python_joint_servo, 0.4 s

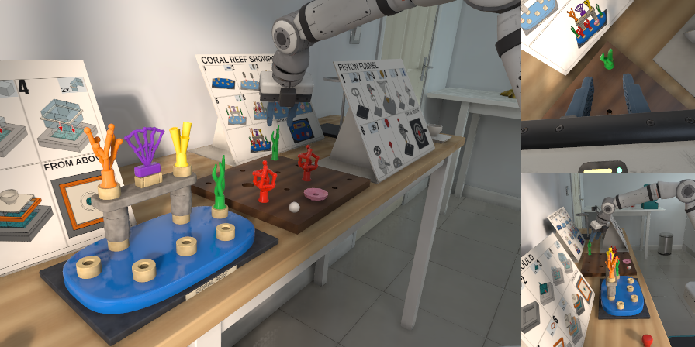R joints 14 24 84 -20 47 40, 686 -212 980, 37 -35 -86, -69 -73 0, 37. Torso joints 326. Base. Camera 163 491 1161, 60 -73 -34, -77 -64 4
arm.servo_j([0.243, 0.414, 1.458, -0.343, 0.825, 0.692])
arm.gripper.move(0.037)
torso.move(0.326)
base.move(0.000, 0.000, 0.000)

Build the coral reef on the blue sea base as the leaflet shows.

arm.servo_j([0.270, 0.506, 1.448, -0.348, 0.735, 0.681])
